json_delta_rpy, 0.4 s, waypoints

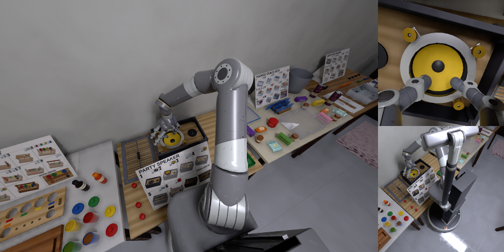R 582 73 187, 0 0 -100, -23 97 0, 32, tips 0 -29 176, 30 125 157, 0 27 178, -30 125 157. Base. Camera 12 133 940, 61 -21 -77, -32 -95 0

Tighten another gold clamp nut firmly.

{"arm": {"position": {"x": 50.1, "y": -46.2, "z": -2.1}, "rotation": {"roll": -0.3, "pitch": -0.2, "yaw": 28.2}, "thumb": {"thumb_x": 0.0, "thumb_y": 0.5, "thumb_z": -0.1}, "index": {"index_x": 0.0, "index_y": 0.3, "index_z": -0.3}, "middle": {"middle_x": 0.0, "middle_y": 0.3, "middle_z": 0.0}, "ring": {"ring_x": 0.0, "ring_y": 0.1, "ring_z": -0.1}}, "base": {"forward": 0.1, "left": 0.0, "turn_left": 0.0}}
